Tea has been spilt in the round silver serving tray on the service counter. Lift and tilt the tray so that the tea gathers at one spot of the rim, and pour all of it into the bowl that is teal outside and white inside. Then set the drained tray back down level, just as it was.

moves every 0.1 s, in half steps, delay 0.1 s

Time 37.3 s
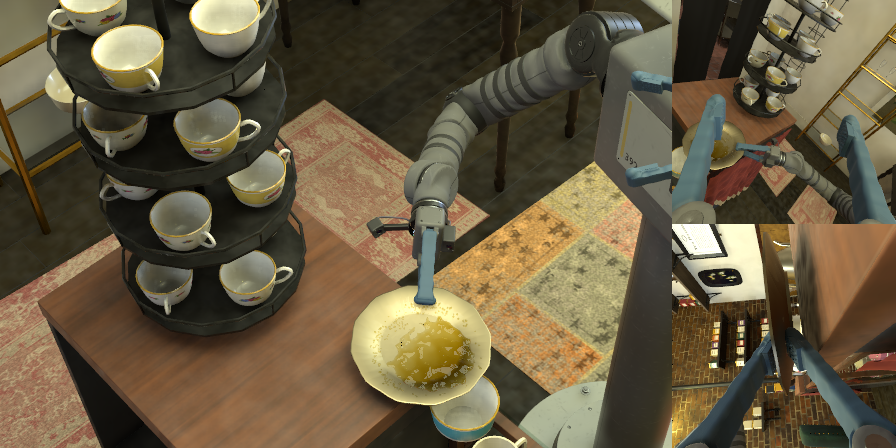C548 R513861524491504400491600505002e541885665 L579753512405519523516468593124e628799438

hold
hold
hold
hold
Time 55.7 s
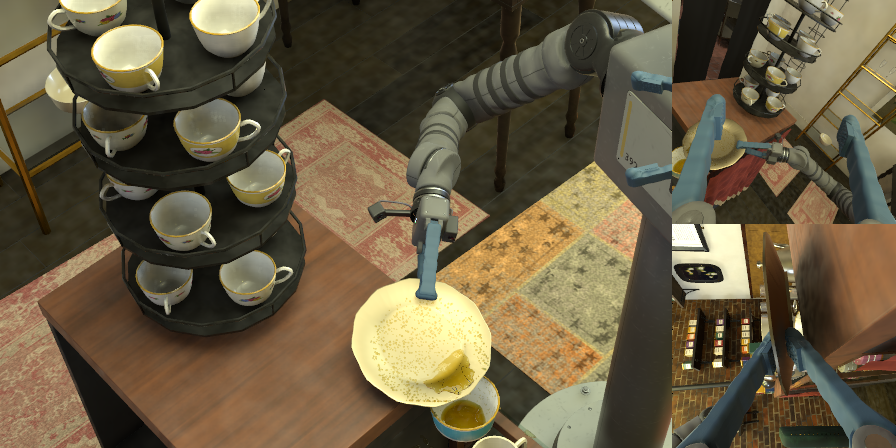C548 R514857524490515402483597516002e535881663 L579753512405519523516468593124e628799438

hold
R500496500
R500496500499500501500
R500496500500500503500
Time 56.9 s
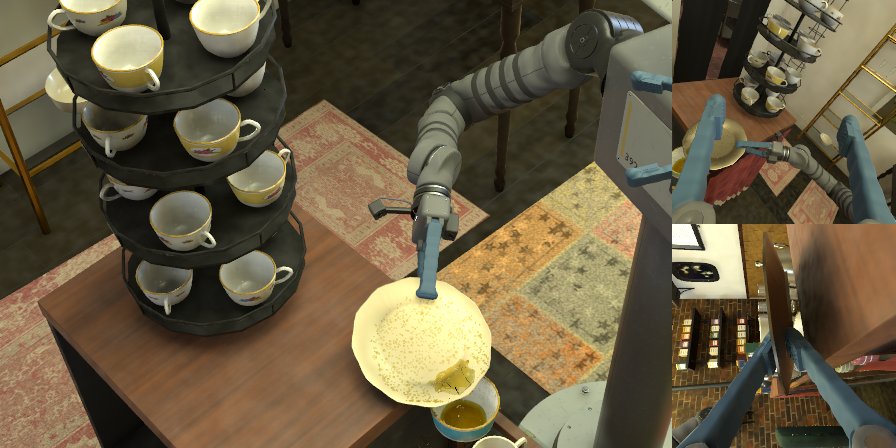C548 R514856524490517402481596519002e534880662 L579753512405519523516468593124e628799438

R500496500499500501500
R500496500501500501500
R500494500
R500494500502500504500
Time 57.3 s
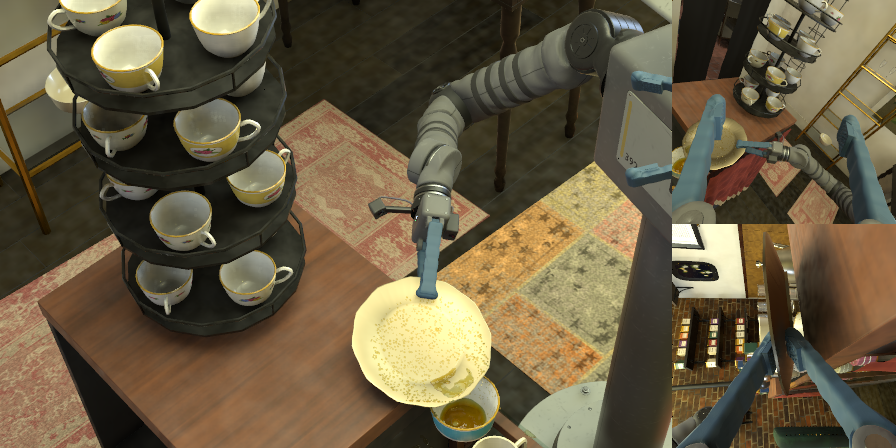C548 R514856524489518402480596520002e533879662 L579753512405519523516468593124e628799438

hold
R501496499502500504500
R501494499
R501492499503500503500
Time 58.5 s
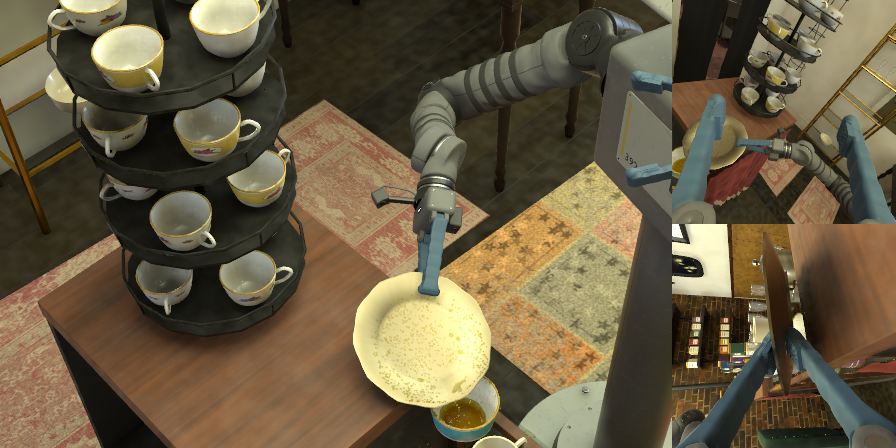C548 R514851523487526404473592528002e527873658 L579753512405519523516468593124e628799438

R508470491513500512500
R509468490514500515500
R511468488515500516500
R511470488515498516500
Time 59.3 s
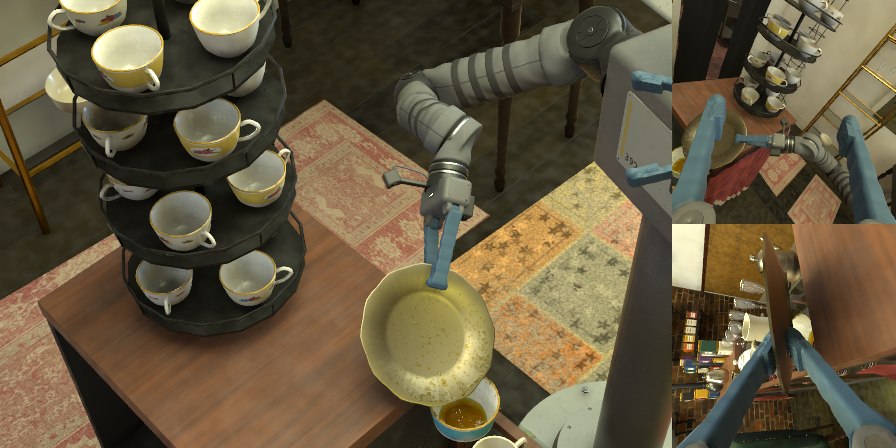C548 R517843520483539410461581543002e516859649 L579753512405519523516468593124e628799438

hold
hold
hold
hold
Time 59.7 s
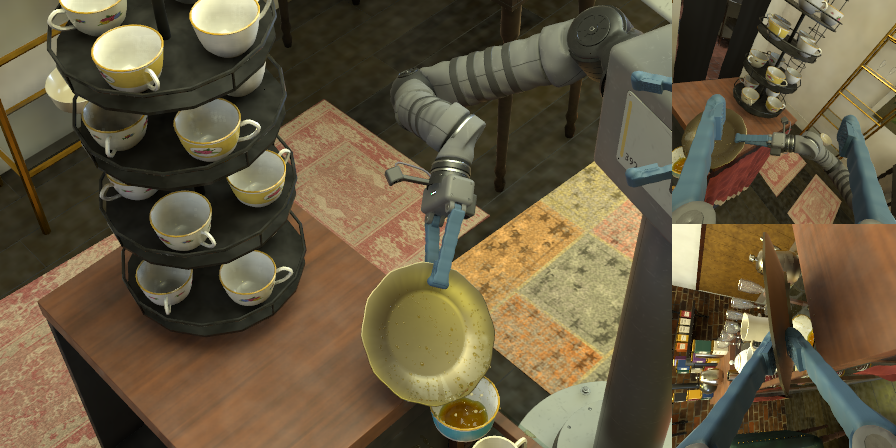C548 R517842520482540410459580544002e515858649 L579753512405519523516468593124e628799438

hold
hold
hold
hold
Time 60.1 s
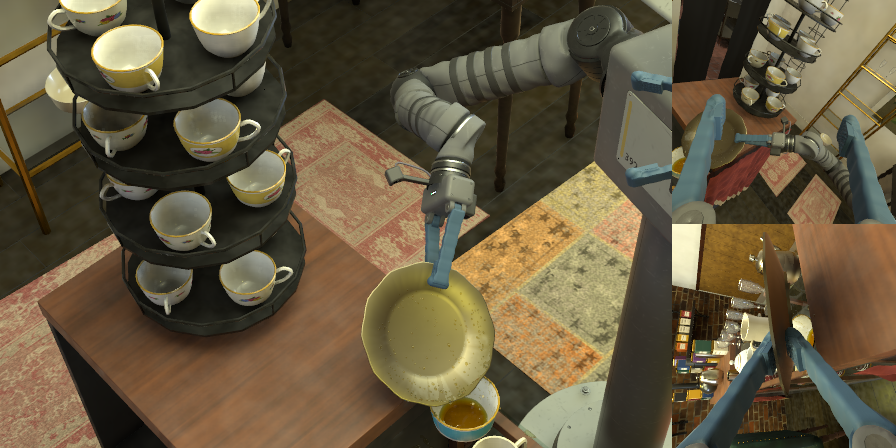C548 R517842519483540410459580544002e515858649 L579753512405519523516468593124e628799438

hold
hold
hold
hold
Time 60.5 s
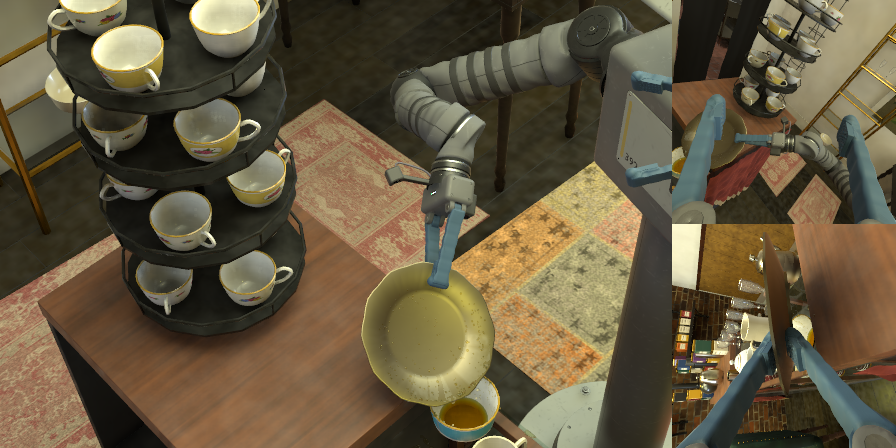C548 R517842519483540410459580544002e515858649 L579753512405519523516468593124e628799438

hold
hold
hold
hold
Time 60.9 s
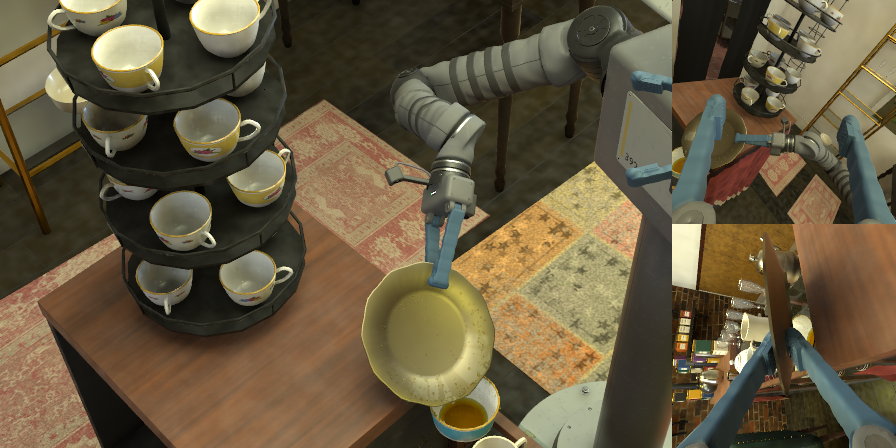C548 R517842519483540410459580544002e515858649 L579753512405519523516468593124e628799438

hold
hold
hold
hold
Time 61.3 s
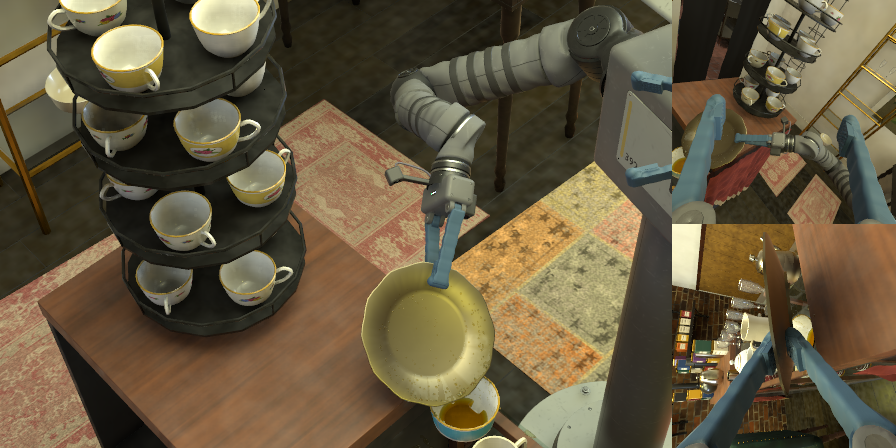C548 R517842519483540410459580544002e515858649 L579753512405519523516468593124e628799438

hold
hold
hold
R500502503497500497500
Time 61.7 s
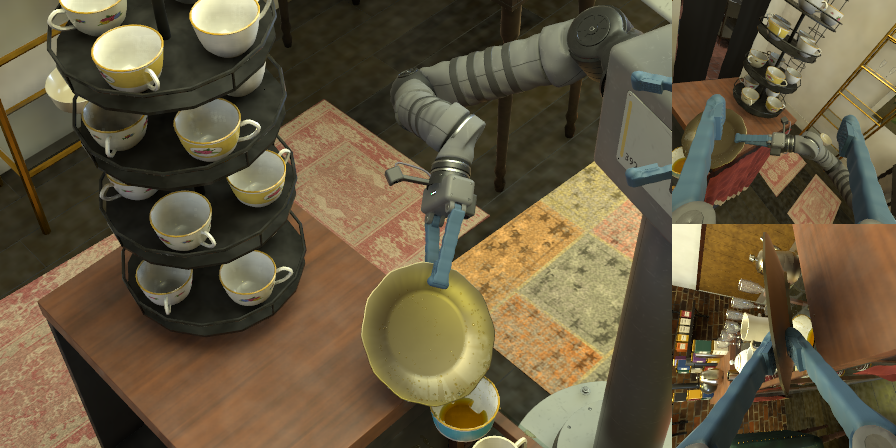C548 R517842519483540410459580544002e515858649 L579753512405519523516468593124e628799438

R497508506493500493500
R492520509484500488500
R488532513478500483500
R484546518470500476500e568588553
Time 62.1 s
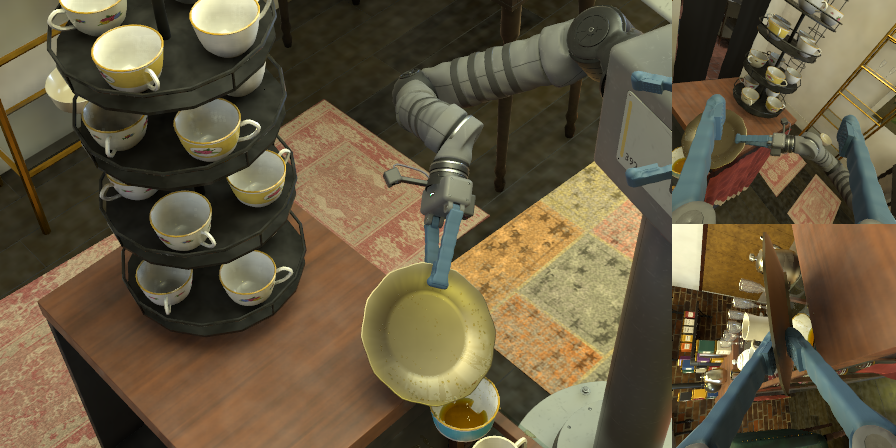C548 R517844520484537409463584540002e519864652 L579753512405519523516468593124e628799438

R484552521465502473500
R483554531462506471500
R482554541462510474500
R480548558463516475500
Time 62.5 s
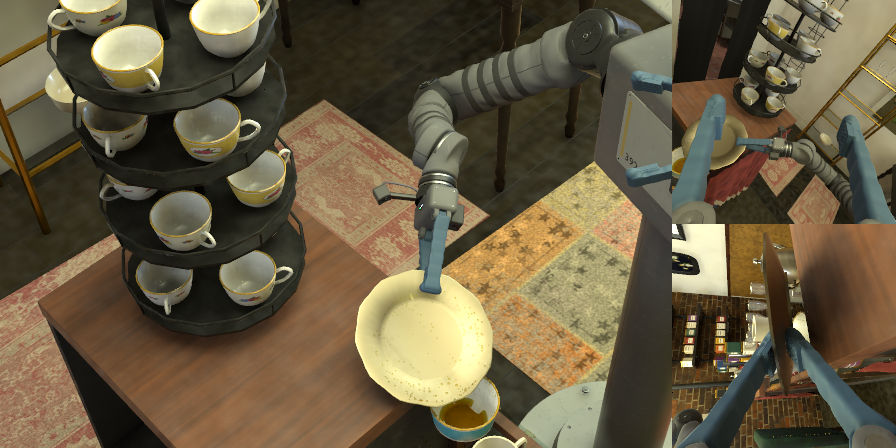C548 R514853524488522403476594524002e532878662 L579753512405519523516468593124e628799438

R478542569465522479500
R480536576466528480500
R483532576471528482500
R488530564475524486500
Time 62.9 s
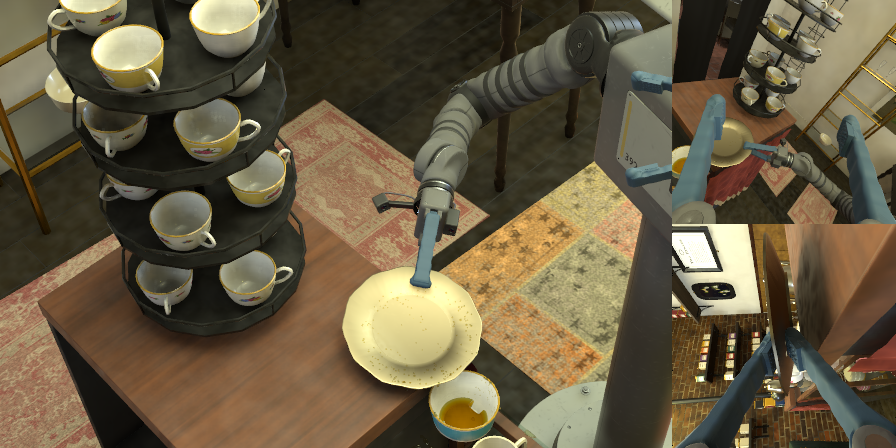C548 R511860535478505403490599508002e551889673 L579753512405519523516468593124e628799438

R488526549482520490500
R493522529488512495500
R498518514
R499512504
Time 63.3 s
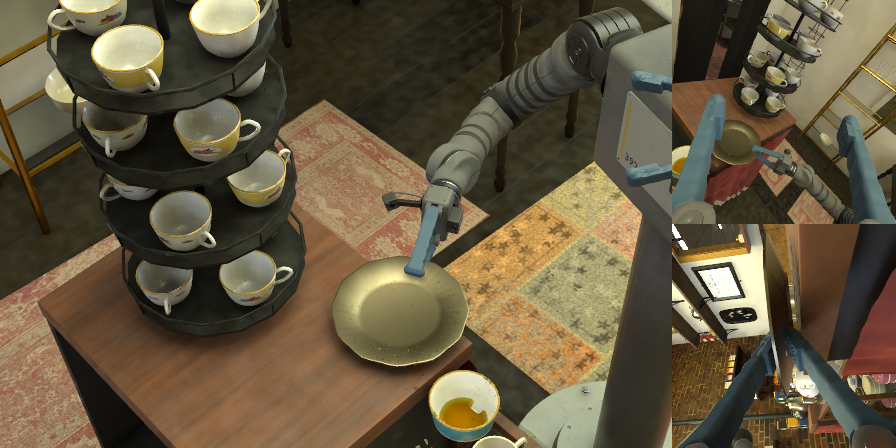C548 R509864542468498405496600499002e563893676 L579753512405519523516468593124e628799438

R501508501497502500500
hold
hold
hold
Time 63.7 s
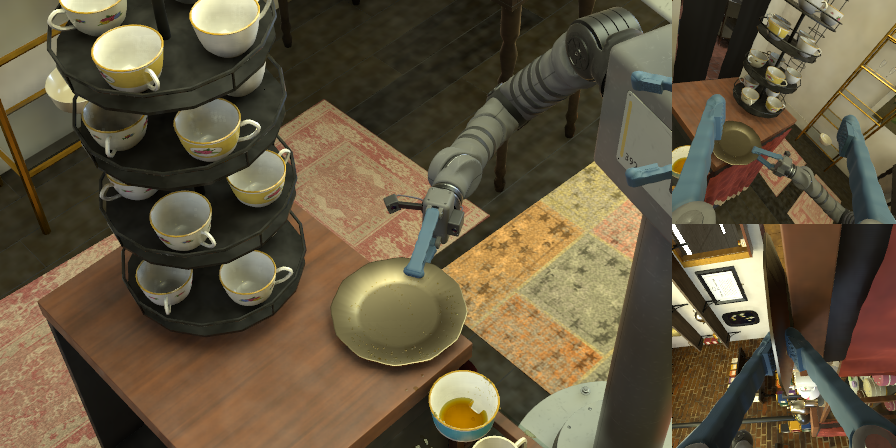C548 R509865543467497406496600499002e564894676 L579753512405519523516468593124e628799438

hold
hold
hold
R500500500500500500510
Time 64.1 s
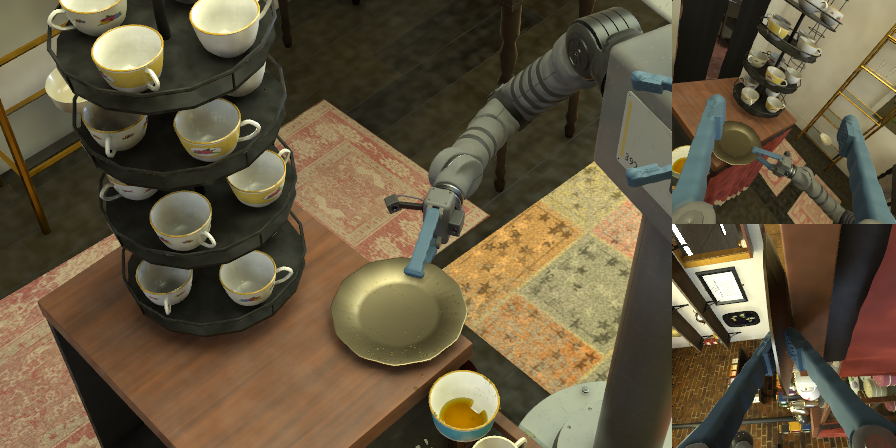C548 R509865543467497406496600499002e564894676 L579753512405519523516468593124e628799438

R500500500500500500507
hold
hold
hold
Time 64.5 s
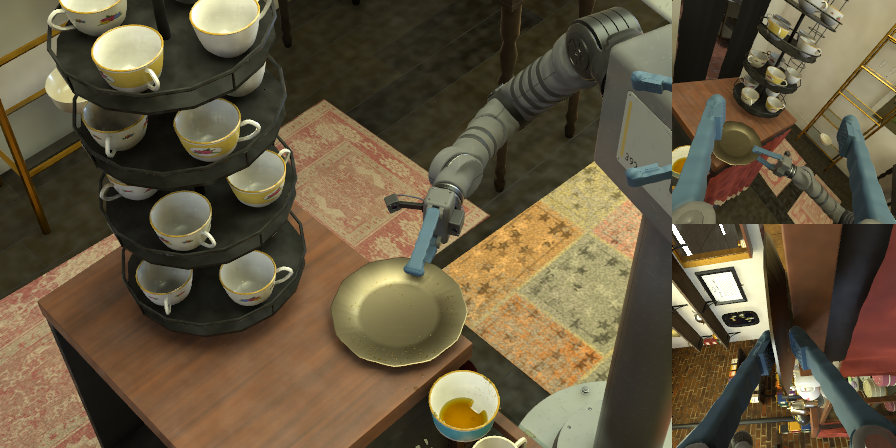C548 R509865543467498406496600499013e564894676 L579753512405519523516468593124e628799438

R501500501506500497500
R502500504512500495500
R503496508522500493500
R504498514529500489500
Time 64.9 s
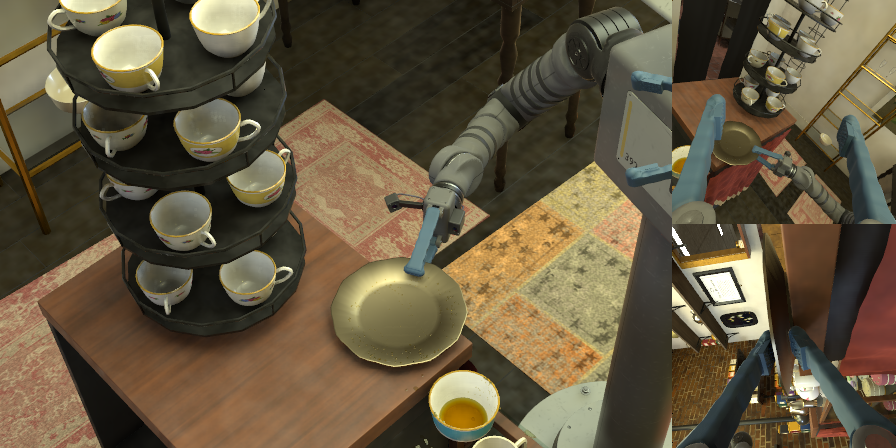C548 R510865543467501406498600502013e563894676 L579753512405519523516468593124e628799438

R505496518535500485500
R505498518537500485500
R505496515532500488500
R505498512526500492500
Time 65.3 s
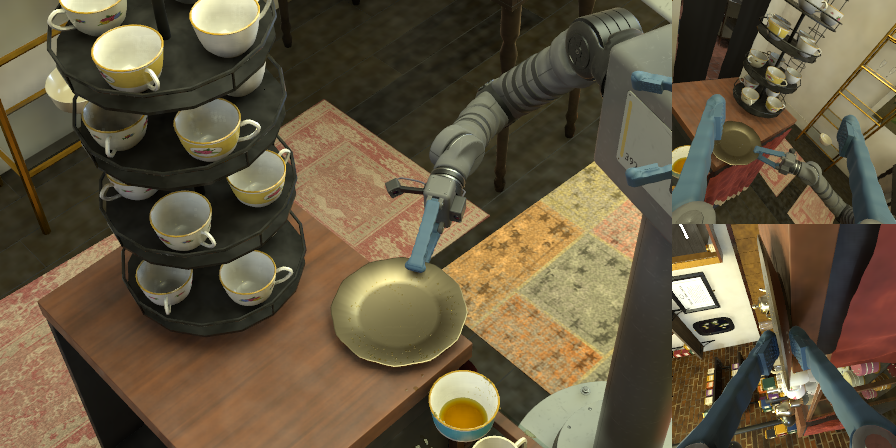C548 R510865546468521408505598521013e554889676 L579753512405519523516468593124e628799438

R502498510517502493500
hold
hold
hold
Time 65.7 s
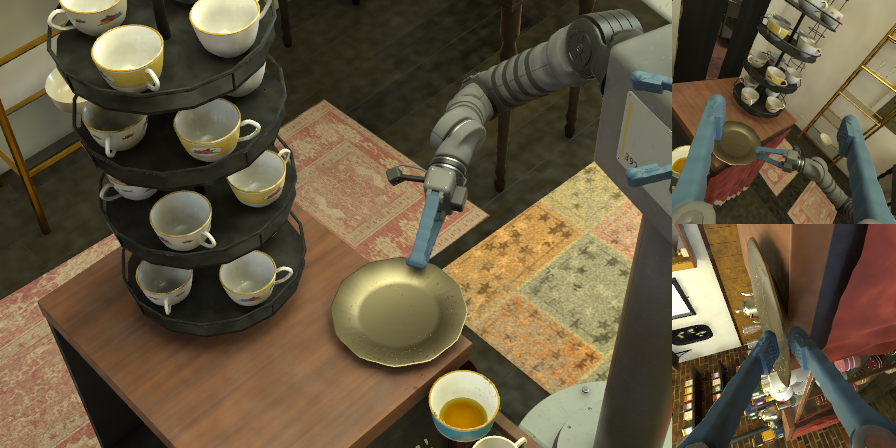C548 R511864547468530410509595529013e550886676 L579753512405519523516468593124e628799438

hold
R500502500500498500487
hold
hold
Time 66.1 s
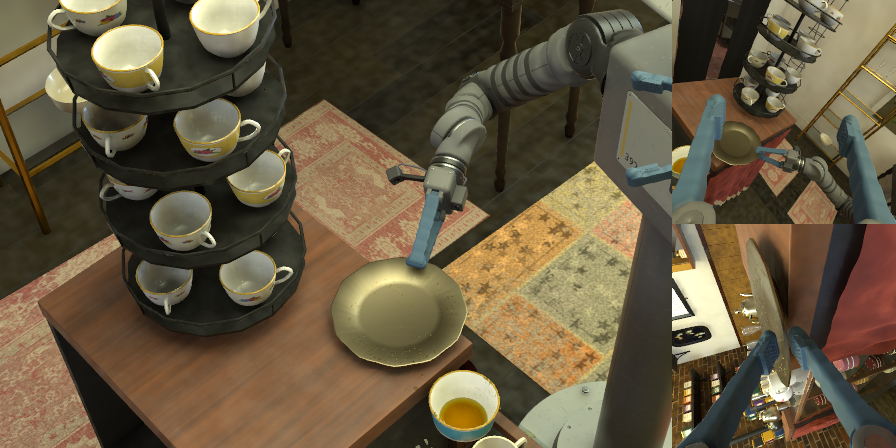C548 R511865547468531410509595530013e549885676 L579753512405519523516468593124e628799438

R500500500
hold
hold
hold
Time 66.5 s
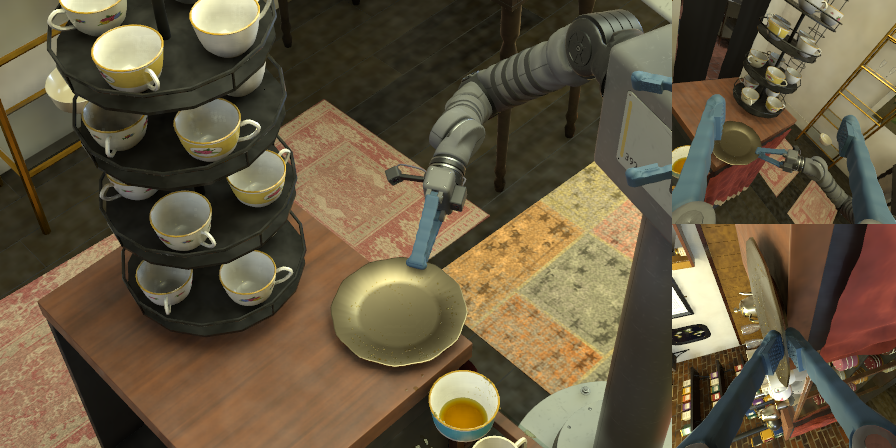C548 R511865547468531410508595530002e549885676 L579753512405519523516468593124e628799438

R497498497501502499500
R493498493503502497500
R484496488507502495500
R474496482508502494500
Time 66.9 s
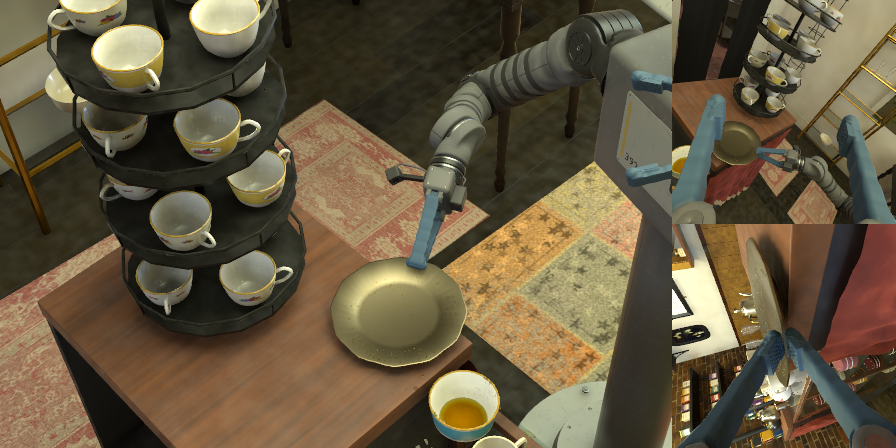C548 R510864547468532411509595530002e548885675 L579753512405519523516468593124e628799438

R462496474510502495500
R452496467510502495500
R446498462507502495500e456490447
R441498461506504497500e462494444
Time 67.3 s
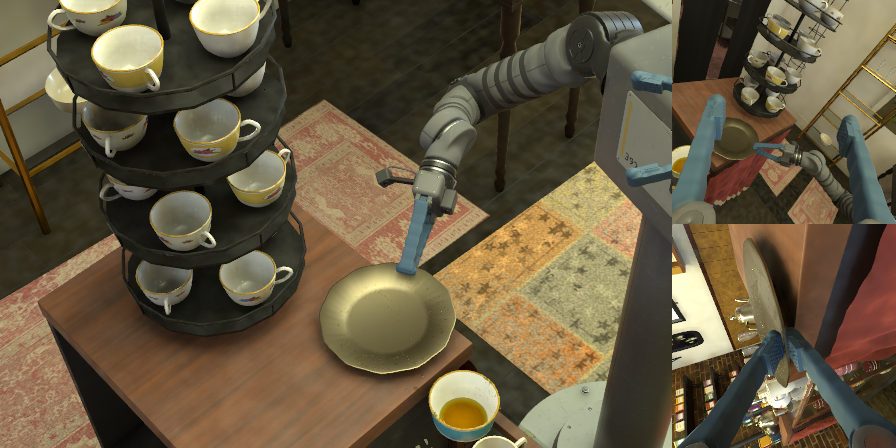C548 R504864542468537413511593535002e540882668 L579753512405519523516468593124e628799438

R440500459
R438500458504504498500
R443500459
R449498464
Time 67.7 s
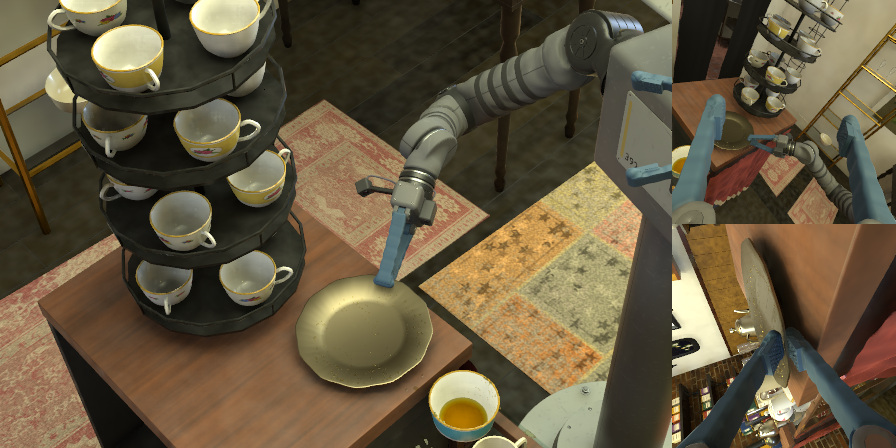C548 R494864536467539414513592537002e534881660 L579753512405519523516468593124e628798438

R462500474501502499500
R474500482
R484500491501502499500
hold
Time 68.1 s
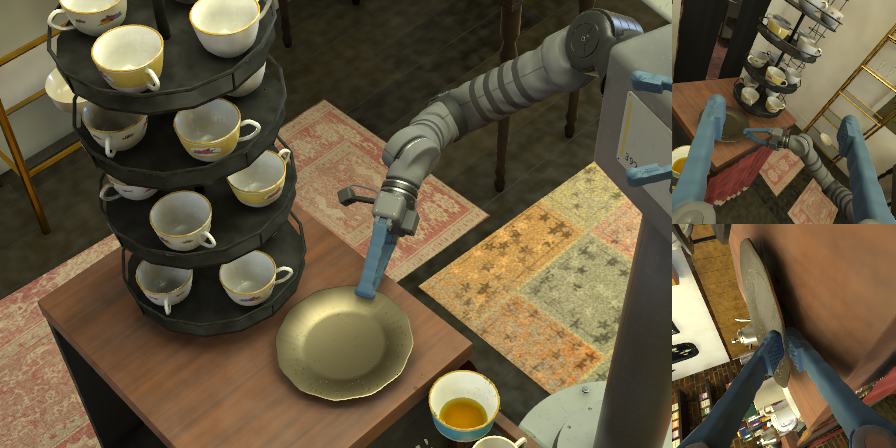C548 R488864532467540415514592538002e532880656 L579753512405519523516468593124e628799438

hold
hold
R500500500500500500510
R500500500500500500507
